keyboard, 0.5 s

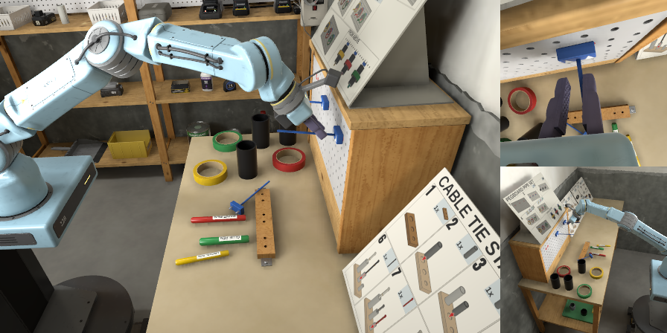R 123 378 650, 65 76 1, 1 0 -100, 16. Camera 643, -3 57 82, 100 5 0

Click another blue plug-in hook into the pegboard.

> a19 r18 s1 k1 q1
